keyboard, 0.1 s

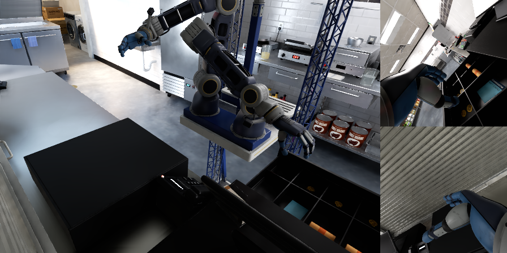R -186 212 870, 34 14 -93, -94 15 -31, 81, tips 13 -10 103, 18 89 104, 3 90 105, -11 90 102. L 332 436 567, 30 91 -30, -64 42 65, 51, tips 12 -7 104, 17 -71 105, 4 -70 105, -10 -71 102. Camera 634, 2 53 85, 100 -4 0

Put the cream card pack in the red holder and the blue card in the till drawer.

esc
